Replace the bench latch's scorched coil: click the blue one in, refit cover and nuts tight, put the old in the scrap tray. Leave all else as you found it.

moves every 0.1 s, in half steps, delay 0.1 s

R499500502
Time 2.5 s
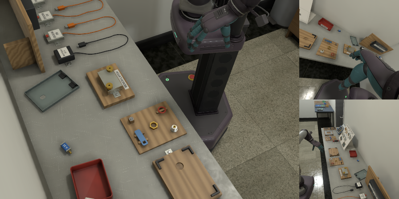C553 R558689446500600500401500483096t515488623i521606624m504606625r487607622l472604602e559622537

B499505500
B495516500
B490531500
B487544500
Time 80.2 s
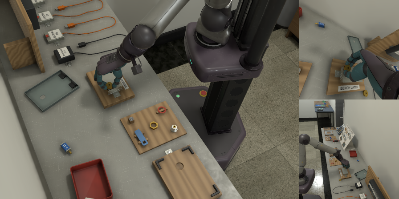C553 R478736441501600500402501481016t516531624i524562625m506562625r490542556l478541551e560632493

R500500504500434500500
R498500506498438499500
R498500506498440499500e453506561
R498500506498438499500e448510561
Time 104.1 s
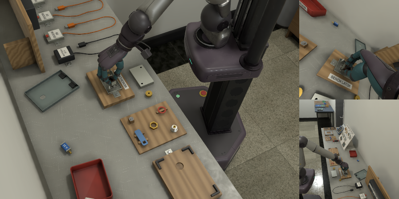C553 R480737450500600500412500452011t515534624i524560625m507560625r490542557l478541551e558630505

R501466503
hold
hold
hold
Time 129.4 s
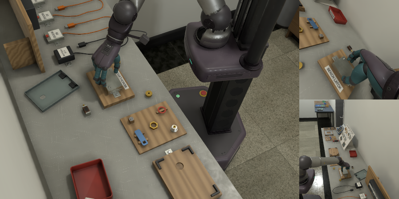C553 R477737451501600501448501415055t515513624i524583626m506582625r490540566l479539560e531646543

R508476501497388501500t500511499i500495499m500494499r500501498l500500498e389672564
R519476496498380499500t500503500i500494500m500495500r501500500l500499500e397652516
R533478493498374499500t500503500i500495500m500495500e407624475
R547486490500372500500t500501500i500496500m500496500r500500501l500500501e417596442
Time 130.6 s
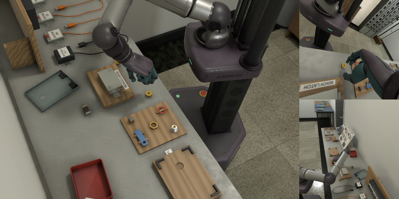C553 R508732445500600499600500506033t515523624i524571626m506571625r490540566l479539560e492692528

R531536497502454501500e503478454
R513524501500476500500e502488477
R506512502500490500500e502490488
hold
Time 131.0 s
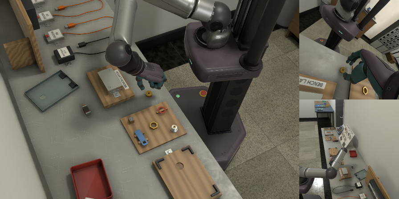C553 R513738443500600500594500533033t515522624i524571625m506571625r490540566l478539560e493687518

R502500501
R502498501500500500500
hold
R501498503
R501510503
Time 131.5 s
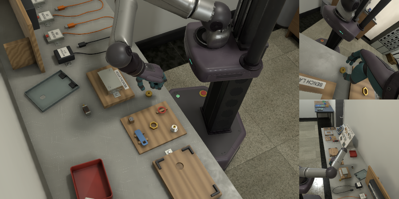C553 R513738443500600500594500534033t515522624i524571625m506571625r490540566l478539560e493686518

R502528501
R502542501
R502546501
R500536500t500510500i500495500m500490500
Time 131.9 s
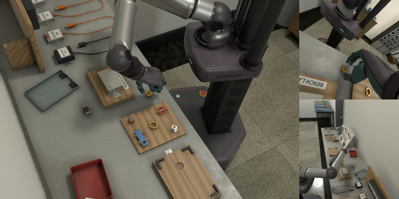C553 R513743443500600500594500534033t515522624i524571625m506571625r490540566l478539560e492688517

R502524501
Rt500504500i500494500m500495500
R501504503t500498500i500494500
Rt500501499i500499499m500498499
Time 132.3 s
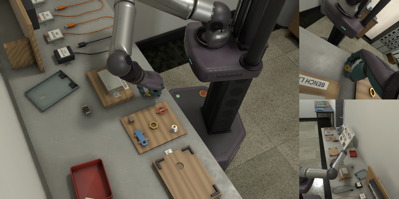C553 R513747443500600500594500534021t515529624i524565626m506564625r490540566l478539560e492690517

Rt501508499i499498499m500495499r500500498l501500498
Rt501510498i499498499m500494498r500500497l501500497
Rt500505499i500499500m500497499
Rt500505498i500498499m500496498r500500497l501500497
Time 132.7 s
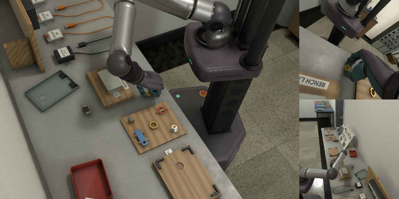C553 R513748443500600500594500534018t516530624i523564625m506563625r490540564l479539558e492690517

Rt500507498i500497499m500495498r500500497
R501494503t500508498l500500498
R501468503r500500497l500500498
R495440502l500500498
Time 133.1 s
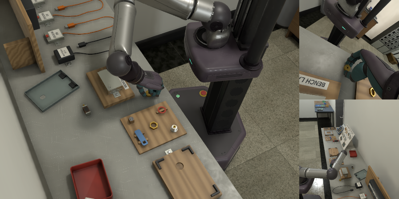C553 R513747443500600500594500534018t515530624i524564625m507563625r490540561l479539555e492690517

R480416501i499497499r500501497l500501498e517452496
R461408500e524436492
R436420499e531428482
R415440499t500510497i500496499m499494498r500501498l500501498e531432471
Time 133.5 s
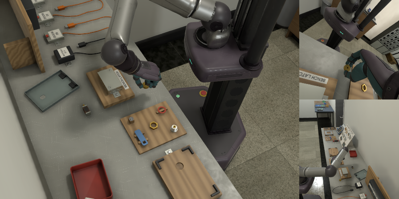C553 R509734443500600500594500534018t515530624i523563625m507563625r490541558l479540553e494683517

R398466497t500512497m499493498e526448461
R392484497i499495499e520462450
R391498498t501512497r499501499l500501499e510484446
R397504499i499494499m500493497e510492442
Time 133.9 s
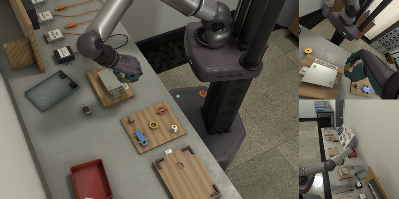C553 R494728442501600500594499534017t515531624i524564625m506562625r490541556l478541551e499673511

R423516500r499502499e506498451
R455528500e502504468
R482528502
R497520503t500508498i499496499m500495498
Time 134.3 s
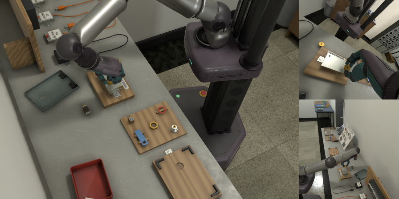C553 R479731441500600500594499534016t515531624i524563625m506562625r490543555l478542550e500672503

hold
R501502503
hold
hold
hold
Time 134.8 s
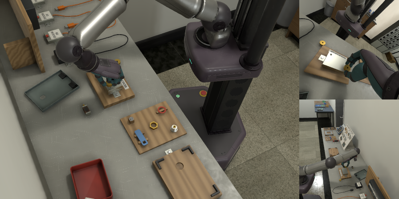C553 R478733441500600500594500534017t515530624i524563625m506562625r490543555l478542550e499673502

R502502501
R502506501
R502514501
R503518503
R503514503
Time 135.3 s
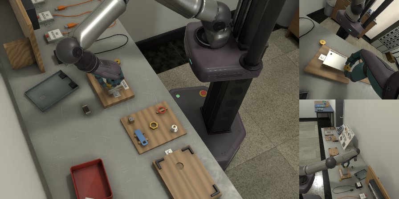C553 R478734441500600500594500534017t515530624i524563625m506562625r490543555l478542550e499673502

hold
hold
R501502503500544500500t500511497i499495498m500494498
R501502503500590500500t501512497
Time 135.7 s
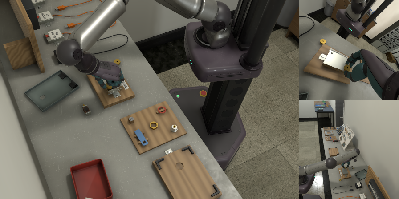C553 R478736441500600500594500534017t515530624i524563625m506562625r490543555l478542550e499674502

R501500503500624500500t501513496i499494498
R501500503498636499500
R502500501498638499500
R504498501498640499500
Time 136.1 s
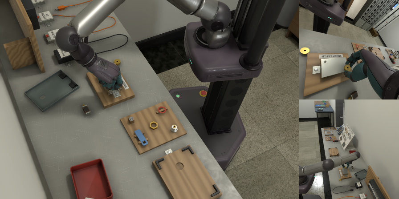C553 R478736441499600501597501474016t514531624i524563625m506561625r490543555l478542550e501669515

R504498501498640499500
R502498501498638499500
R502500501498638499500
R502500501498638499500
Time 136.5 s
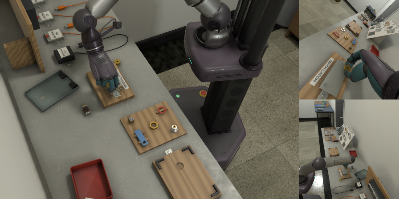C553 R478736441500600501546501411016t513530624i524562624m506561625r490543555l478542550e514655528

R502500501499636502500
R504500501499630502500t504514497i499496499
R501500503499608502500
R501498503499584502500
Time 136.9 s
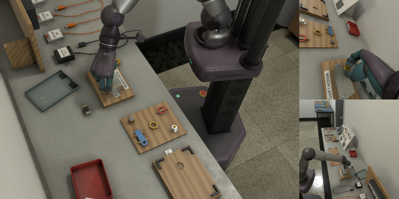C553 R478736441501600501468501405016t513530624i524562624m506561625r490543555l478542550e535638523

R502500501499566502500
R502500501499558502500
R502500501499554502500
R502500501500554500500
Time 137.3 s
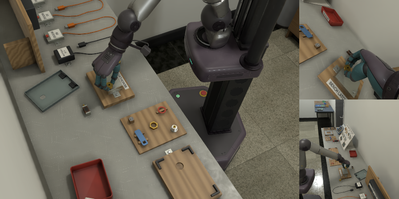C553 R478736442501600500429501429016t514531624i524562625m506561625r490543555l478542550e549632509

R503500499500554500500
R503500499500556500500
R502500501502556501500e536504447
R502500501502558501500
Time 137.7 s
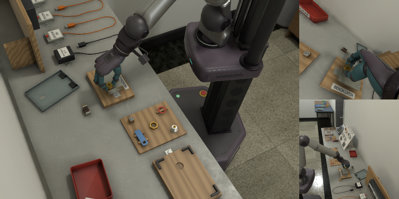C553 R478736442501600499410501456016t514531624i524562625m506561625r490543555l478542550e558631498

R502500501502572501500
R500498500501592503500
R500498500501610503500
R500498500501624503500t504512496i498494498m500493497
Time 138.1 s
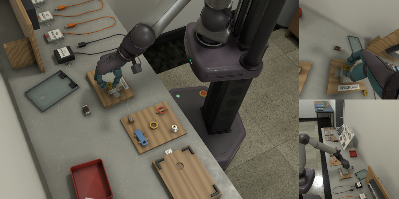C553 R478736442501600499400501496016t514531624i524563625m506561625r490543555l478542550e563632489

R500498500502632501500
R500498500502636501500
R502498501502638501500
R502498501502638501500t503514496m500495498
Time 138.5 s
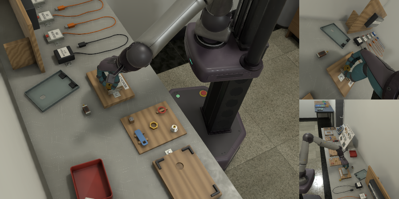C553 R478736442500600499425501566016t515530624i523562625m506561625r490543555l478542550e562639472

R502498501503638499500
R502498501501636498500
R502498501501636498500
R501498503501636498500
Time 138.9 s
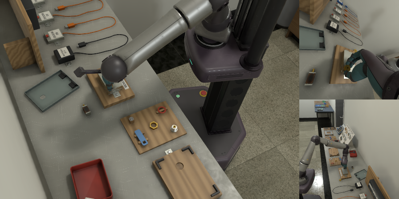C553 R478736442499600500498500600016t515530624i523563625m505561625r490543555l478542550e552652458

R501498503501612498500t501507498i500497499m500497499
R501498503501570498500t500499500i500499500m500499500
R501498503501508498500t500498500i500502500m500502500
R501498503500444500500t501496500i500505500m500504500
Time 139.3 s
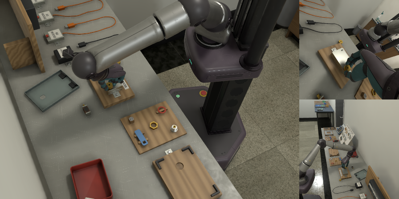C553 R478736442500600500560500580017t514530624i523563625m505561625r490543555l478542550e540661455

R502498501500396500500t501496500m500505500
R504498501500372500500i500502500
R504498501500364500500i500501500m500504500r500499502l500499501
R502496501500362500500i500501500m501503500r500498506l501498505
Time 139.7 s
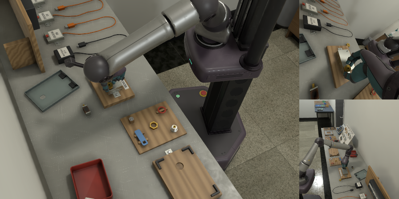C553 R478736442500600500518500598026t515525624i523567625m505566625r490543555l478542550e548655456

R502496501502362501500r500498504l500498504
R502496501502362501500i500501501r501497504l501498506
R504498500502362501500i500501501r501498504
R504498500500362500500l501500504
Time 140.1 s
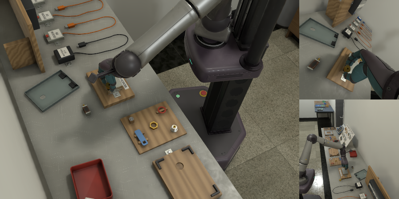C553 R478736442500600500441500580029t515525624i523568625m506569625r490541561l478540555e560643467

R504498500499366502500r500500502l500500502
R504498501499376502500r499500502
R504498501497386501500l500500501
R504498501497404501500
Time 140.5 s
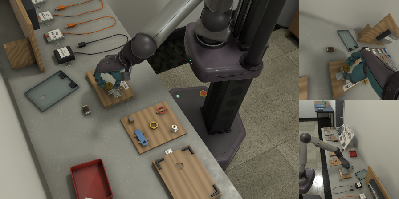C553 R478736442501600500401501513029t515525624i523569626m506569625r490539564l478539559e564634484

R501496503497422501500r500501501
R501496503499434502500
R499496502499438502500
R499498502499440502500e459500557
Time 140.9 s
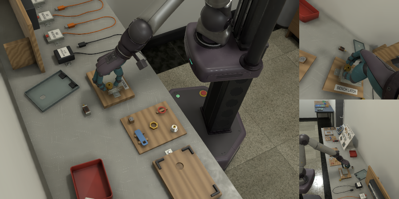C553 R479736442501600500407501462029t515525624i523569626m506569625r490540566l478539560e560631496

R499498504498438499500e455504555
R501498503498438499500
R501496503498438499500
R501496503499432502500e442516557
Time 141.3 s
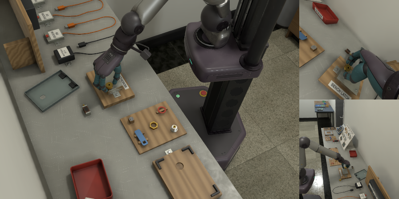C553 R478737442501600501424501435029t515525624i523569626m506569625r490540566l478539560e552632506

R501496503499412502500
R500498500497390501500
R499496502496374499500
R499496504498366499500
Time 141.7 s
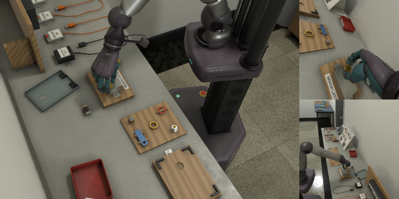C553 R479736441500600501468501405029t515525624i523569626m506569625r490540566l478539560e539636516

R500498504498364499500e384580513
R500500504500362500500
R501502503500362500500
R501502503500362500500
